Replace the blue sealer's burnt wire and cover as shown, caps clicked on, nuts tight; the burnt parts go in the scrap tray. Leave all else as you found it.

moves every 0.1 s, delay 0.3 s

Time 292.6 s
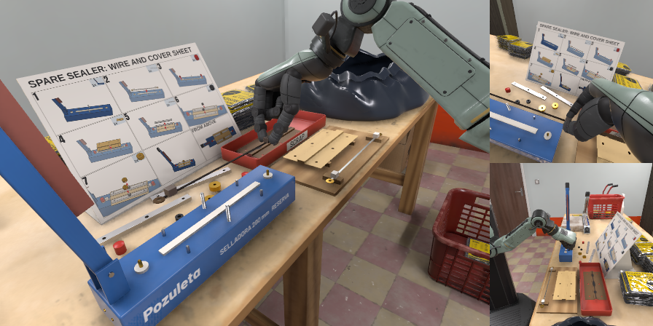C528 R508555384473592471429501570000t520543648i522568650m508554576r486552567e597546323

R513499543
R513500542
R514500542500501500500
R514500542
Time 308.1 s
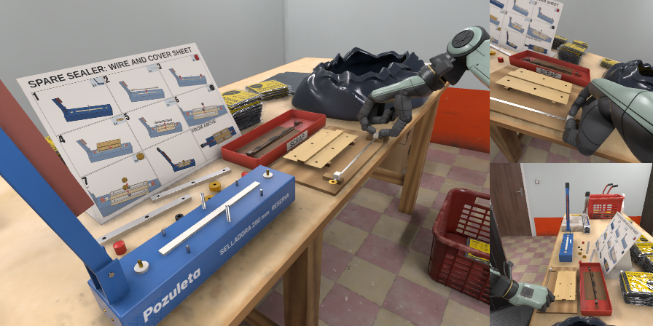C528 R578581425471593480434495575000t522541629i525567631m508552578r487549570e619546332

R500494500
hold
R500499500
hold
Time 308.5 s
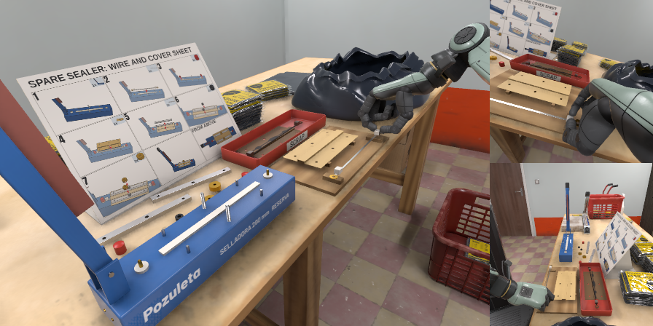C528 R578579425469592478434495575000t522541629i525567631m508553576r487551568e619545333

hold
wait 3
R495491504499500501500
R491483508
R489478511499500501500
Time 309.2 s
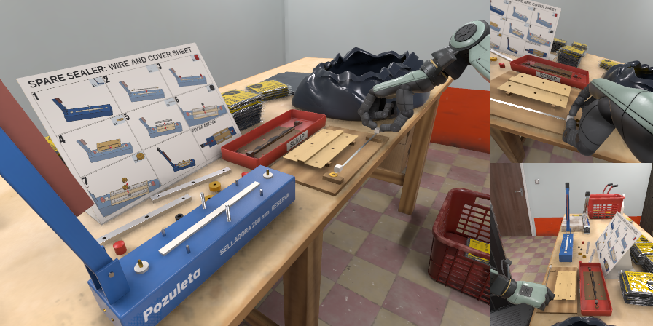C528 R578578425469592478434495575000t522541629i525567631m508554576r486552567e619545334

R488477511498501501500
R487476511498501501500
R487477510
R486479507499500501500
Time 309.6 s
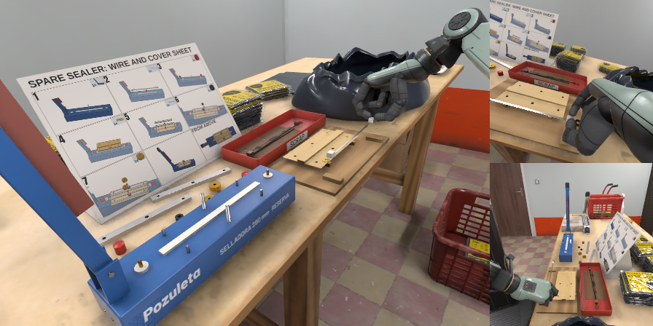C528 R574570429467592477434495575000t522541629i525567631m508554576r486552567e619543338

R485482502499501501500
R483486495499501501500
R480488489
R476493481499500501500
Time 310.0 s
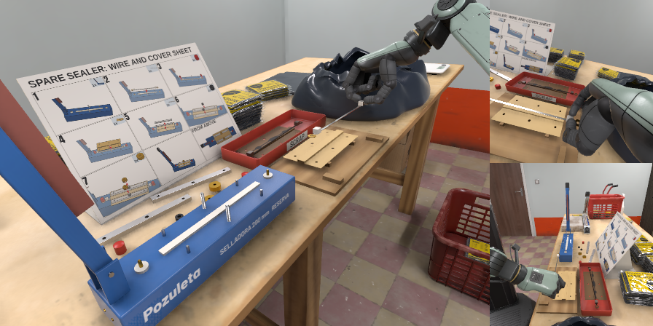C528 R568561432466591475435496576000t522541629i525567631m508554576r486552567e617540345

R474497475
R473500471
R473500470
R473500470
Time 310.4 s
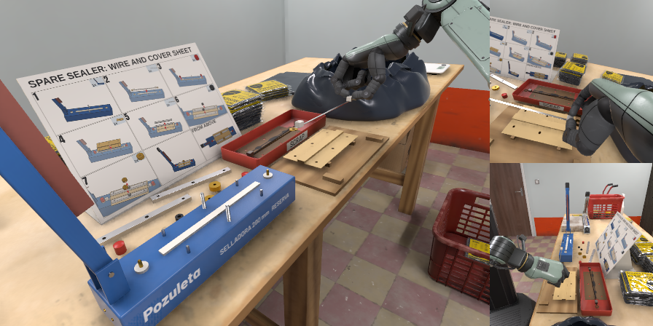C528 R558557426465590474435497576000t522541629i525567631m508554576r486552567e613541343

R473500470
R473500470
R473499470
R473499470
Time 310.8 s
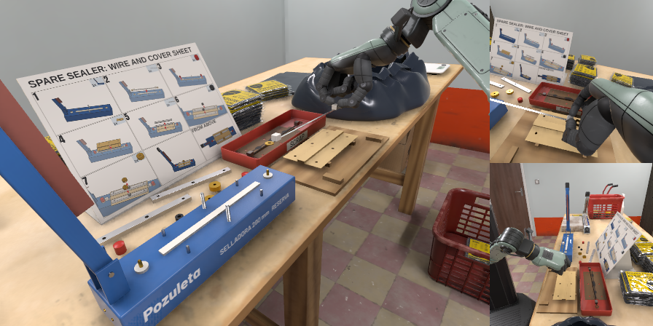C528 R546557413465590474435497576000t522541629i525567631m508554576r486552567e610545334

R473500470
R473500471
R473500471
R473500470
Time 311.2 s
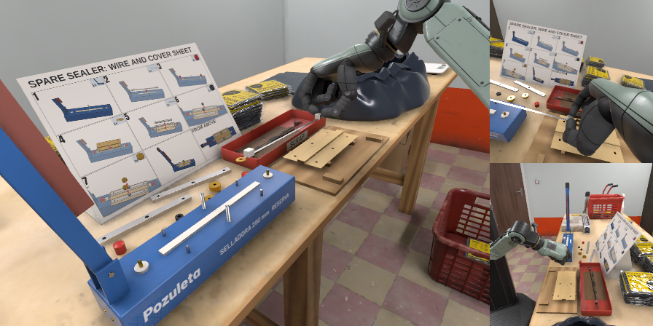C528 R534556400465590474435497576000t522541629i525567631m508554576r486552567e608547326

R473500470
R473500470
R473499470
R473499471
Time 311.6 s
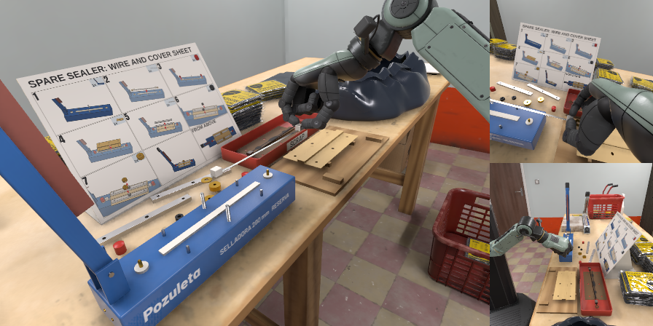C528 R521557387465590474435497576000t522541629i525567631m508554576r486552567e606548319

R474500471
R477503474
R481506479t502511495
R488511487
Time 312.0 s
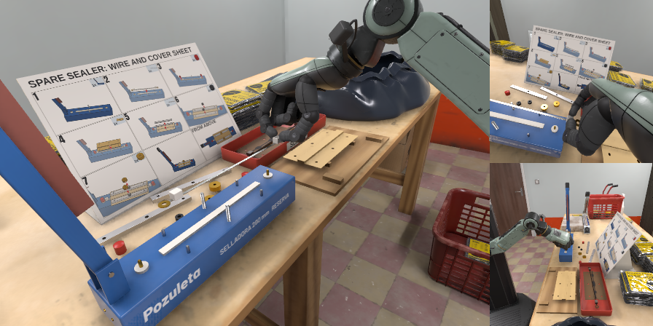C528 R509556374465590474435497576000t522541629i525567631m508554576r486552567e604549315

R495513494
R499508498
R500502500
R500500500
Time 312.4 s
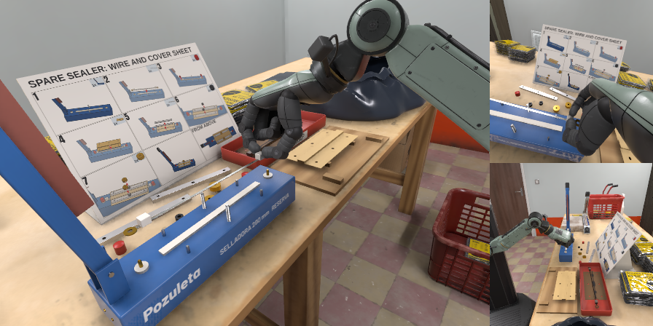C528 R502560367465590474435497576000t522541629i525567631m508554576r486552567e603549312

hold
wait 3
R500504500500499500500
R501509500500497500500
R501510500500497500500
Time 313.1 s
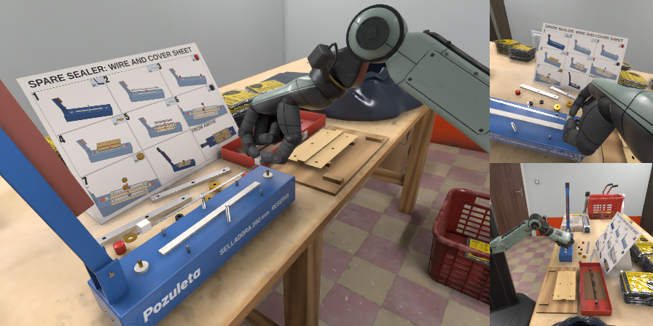C528 R502561366465590474435497576000t522541629i525567631m508554576r486552567e604550311

R501509501499498500500
R501508500
R500506500
R500506500
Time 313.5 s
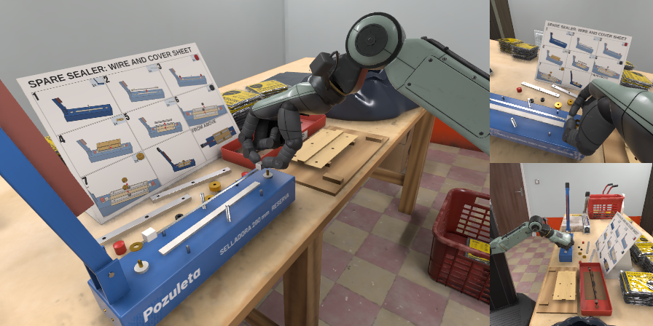C528 R502564366466590473433497574000t522541629i525567631m508554576r486552567e605550311

R500506500
hold
hold
hold
